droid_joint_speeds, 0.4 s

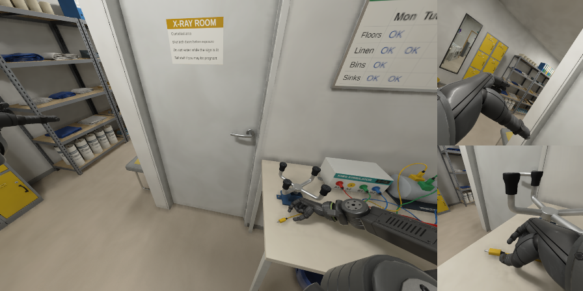R joints 100 123 -132 105 140 -29 -31, 293 -471 45, 20 61 -77, 95 -31 0, 13, tips 12 21 105, 13 58 105, 6 36 62, -8 34 55, -18 32 50. L joints 121 55 -101 125 23 -75 161, 579 174 493, 86 -48 -18, -51 -83 -23, 81, tips 13 10 103, 18 -89 104, 3 -89 105, -11 -90 102, -24 -88 86. Torso joints 773. Base. Head -28 33. Camera 131 -43 604, 74 -39 -55, -47 -88 0

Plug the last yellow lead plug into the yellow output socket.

[0.03, -0.03, -0.09, 0.05, -0.01, 0.10, 0.00, 0.84, 0.000, 0.000, 0.000, 0.000, 0.000, 0.000, 0.000, 0.000, 0.000, 0.000, 0.000, 0.000, 0.000, 0.000, 0.000, 0.00, 0.00, 0.00, 0.00, 0.00, 0.00, 0.00, 0.00, 0.000, 0.000, 0.000, 0.000, 0.000, 0.000, 0.000, 0.000, 0.000, 0.000, 0.000, 0.000, 0.000, 0.000, 0.000, 0.000, 0.000, 0.000, 0.000, 0.00, 0.00]
